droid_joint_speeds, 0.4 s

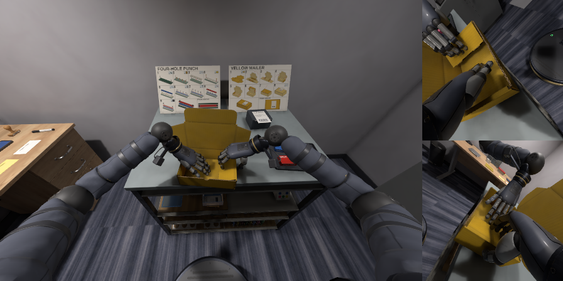R joints 44 43 -48 105 89 -67 -40, 477 -98 916, 2 17 -99, 11 98 17, 50, tips 15 16 124, 21 79 125, 4 82 125, -12 78 122, -27 80 109. L joints 50 30 -53 96 73 -88 -44, 493 100 876, 4 23 -97, 9 97 23, 29, tips 56 -104 74, 27 -143 97, 4 -152 103, -17 -145 97, -40 -123 85. Torso joints 694. Base. Head -2 44. Camera 129 -3 1410, 72 -2 -69, -3 -100 0

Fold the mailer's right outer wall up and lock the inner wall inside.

[0.10, -0.05, -0.10, -0.04, -0.14, -0.13, 0.10, 0.53, 0.000, 0.008, 0.000, -0.001, 0.001, 0.000, 0.000, -0.002, 0.000, 0.000, -0.007, 0.000, -0.002, -0.007, 0.000, 0.00, 0.00, 0.00, 0.00, 0.00, 0.00, 0.00, 0.85, 0.000, 0.000, 0.000, 0.000, 0.000, 0.000, 0.000, -0.005, -0.006, 0.000, 0.000, 0.000, 0.000, 0.000, 0.000, 0.000, 0.000, 0.000, 0.000, 0.00, 0.00]
